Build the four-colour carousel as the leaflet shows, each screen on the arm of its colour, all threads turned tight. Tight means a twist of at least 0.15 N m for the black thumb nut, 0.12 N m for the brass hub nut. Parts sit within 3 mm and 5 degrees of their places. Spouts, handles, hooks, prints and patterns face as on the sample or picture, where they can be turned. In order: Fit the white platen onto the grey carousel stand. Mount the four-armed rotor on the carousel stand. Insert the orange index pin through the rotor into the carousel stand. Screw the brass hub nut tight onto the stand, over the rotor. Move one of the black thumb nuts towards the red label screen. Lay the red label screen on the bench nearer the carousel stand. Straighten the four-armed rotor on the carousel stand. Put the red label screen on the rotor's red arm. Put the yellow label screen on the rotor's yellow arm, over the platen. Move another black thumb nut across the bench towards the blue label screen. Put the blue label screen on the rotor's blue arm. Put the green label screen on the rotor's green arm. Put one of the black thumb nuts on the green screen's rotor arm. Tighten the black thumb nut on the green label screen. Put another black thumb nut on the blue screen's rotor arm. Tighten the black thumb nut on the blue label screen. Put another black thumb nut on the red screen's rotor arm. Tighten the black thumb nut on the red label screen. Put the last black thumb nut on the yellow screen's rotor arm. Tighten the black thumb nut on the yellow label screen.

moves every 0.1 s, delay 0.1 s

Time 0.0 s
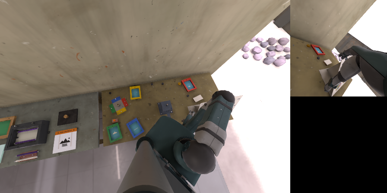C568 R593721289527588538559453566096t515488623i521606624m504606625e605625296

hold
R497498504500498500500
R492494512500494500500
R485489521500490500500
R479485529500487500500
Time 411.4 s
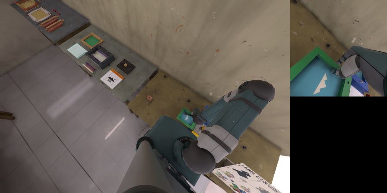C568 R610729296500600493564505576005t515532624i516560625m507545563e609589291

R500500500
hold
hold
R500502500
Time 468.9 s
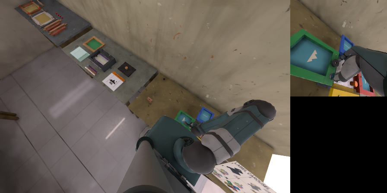C568 R612742271496599490580509559030t515516625i515578626m506544574e624606276

R489500517500493500500
R482500509500494500500
R496500490500502500500
R514500478500509500500
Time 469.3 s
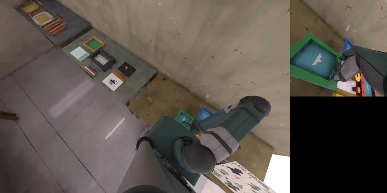C568 R609741275497599489576509565029t515516625i515577626m506544574e621606280

R514500492500505500500
R506499512500497500500
R501499515
R500500507
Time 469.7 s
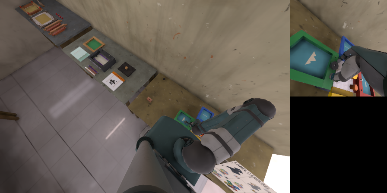C568 R613741275497599490578509562029t515516625i515577626m506544574e623605277

hold
hold
hold
hold
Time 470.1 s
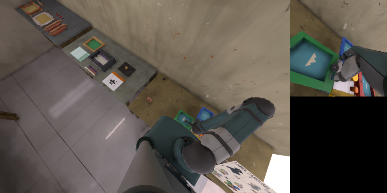C568 R613742275497599490578509562029t515516625i515577626m506544574e622605279

R499501500500497498500t500503499i500497499
R500501500499494495500t501510498i501490498m500500498
R499502500499491492500t500504499i500497500m501500500
R498503501498489491500t501510498i501491499m500500498
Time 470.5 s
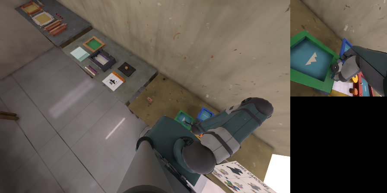C568 R613742275502599489574506567021t516522624i516572624m506544573e622606279

R497502502497487491500t500501500i500499500m500500501
R497501501496486491500t500509499i501490499m500500498
R498501501495486491500t499496501i499504501m500500501
R498501501494485491500t499495501m500500501
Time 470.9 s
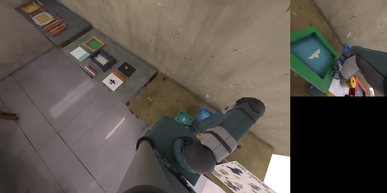C568 R612742275518597486560500580014t516526623i516566624m506543573e621611281

R498501501494485490500t499494501i499506501
R498501500495486490500
R498501500495488491500t500499500
R498501500496490492500t500501500
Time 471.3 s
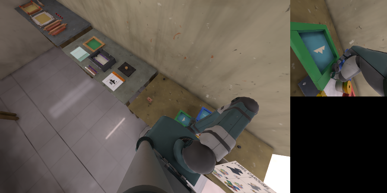C568 R612743276536592483542500591023t515520624i515572626m506543574e619615283

R498501500498493494500
R499500500499496496500
R500500500499498498500
hold
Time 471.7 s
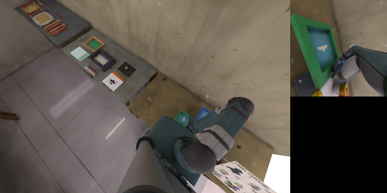C568 R612743276544588484534500594022t515521624i515572626m506543574e618618284

hold
Rt500505500i500494500
hold
Ri500494500
Rt500501500i500494500
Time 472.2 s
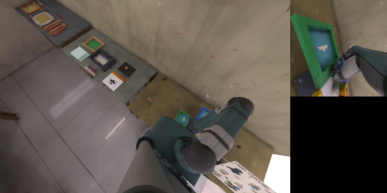C568 R612743276544588484533500594016t515525624i515568626m506543574e618618284

Rt500499500i500494500
Rt500501500i500498500
Rt500510498i501491497m500500499
Rt501518495i502484494m500500497
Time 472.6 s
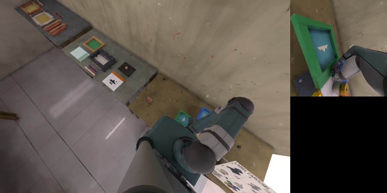C568 R612743276544588484533500594015t515524625i515565626m506543574e618618284

Rt502523493i503479492
Rm500500497
Rt502522493i504479492m500500497
Rm500500497
Rm500500497
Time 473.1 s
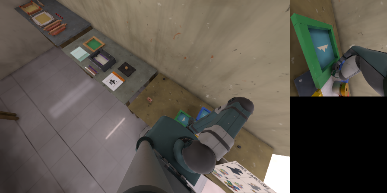C568 R612743276544588484533500594012t515527624i516563625m507544570e618618284

hold
R500499500501503502500m500500497
R501499500502506505500
R502499500503509508500
R502499500504511509500t503522493m500500497
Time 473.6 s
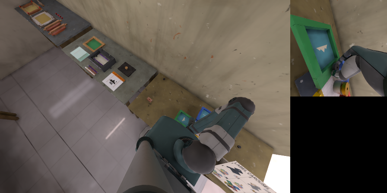C568 R612743276541590484537500593012t515527624i516564625m507544566e619617284

R502499500505513509500
R502499499505514509500
R502499499506514509500m500501499
R502499499506514509500
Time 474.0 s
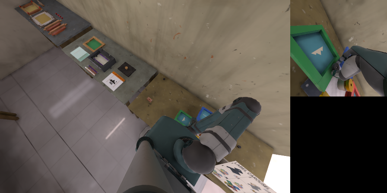C568 R612743276525596484554500584012t515527624i516564625m507544563e620613282

R502499499506514508500
R502499499507514507500
R502499499507515507500
R501499499507514507500
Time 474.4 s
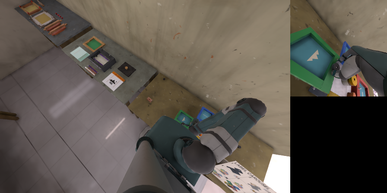C568 R613743275511599490570500571012t515527624i516563625m507545563e622611280

R501499498507513506500
R501499498506512504500
R501499499505509503500
R500499499504506502500
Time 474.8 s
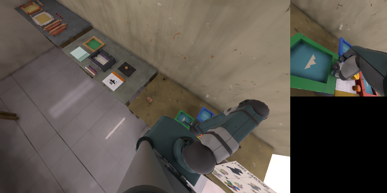C568 R613743275501600499583500556012t515527624i517563625m507545563e623610277

R500499500502503501500
hold
Rt504522493
hold
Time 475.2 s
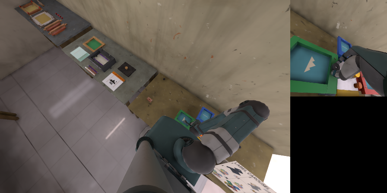C568 R613743275499600502586500551012t515527624i517563625m507545563e624611277

R500499500500501501500
R500499499502503501500
R500499499503506502500
R500499499505509503500
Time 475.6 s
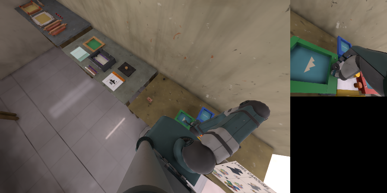C568 R613743275498600503587500549012t516527624i517563625m507545563e624611277

R500499499507511503500
R500499498507511503500
R500499498506510502500
R500499499505508502500
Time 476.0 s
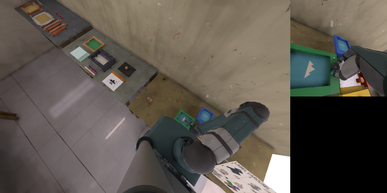C568 R613743275495599512593500536012t516527624i517563625m507545563e625612275

R500499500504505501500
hold
hold
R499499499502503501500
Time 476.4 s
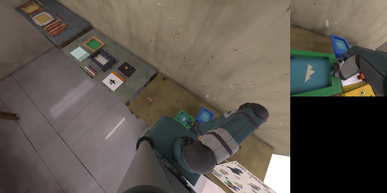C568 R613743275495598518596500529012t516527624i517563625m507545563e625613275

R499499499504506501500
R499500498507509502500
R499500498509511502500
R500499498509511501500
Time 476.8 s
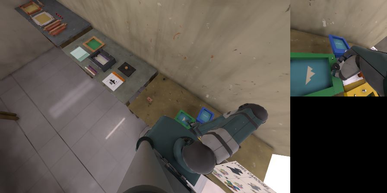C568 R613743275495597524598500521012t516527624i516564625m507545563e625615274

R500500498508510501500t505522493
R499500499507508501500
R500499499505505500500
hold
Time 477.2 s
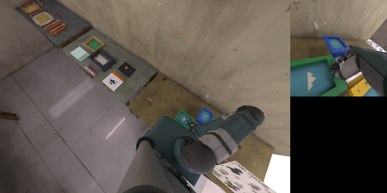C568 R613743275498593536600500506012t516527624i516564625m507545563e626619273

R500499500501501500500
hold
hold
hold
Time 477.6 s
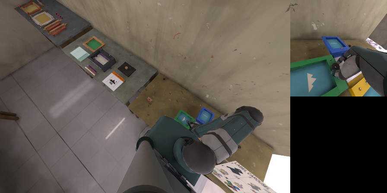C568 R613743274499593538600500504012t517527624i516563625m507545563e626620272

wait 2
Rt502517495i501484495
Rt500506499i500495499
Rt500499500i500501500
Rt500497500i501503500
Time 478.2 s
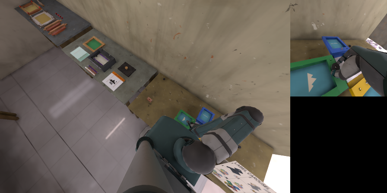C568 R613743274499593538600500504013t517526624i515564625m507545563e626620272

Rt500495500i501505500
Rt499494500i500508500m500499505
Rt499496500i499506500m500498507
Rm500498508
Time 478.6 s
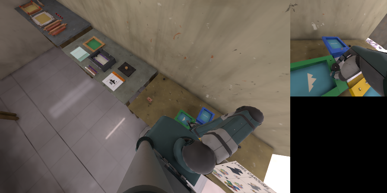C568 R613743274499593538600500504021t516521624i516571626m507544565e626620272

Rt499500500m500500506
Rm500501505
hold
hold
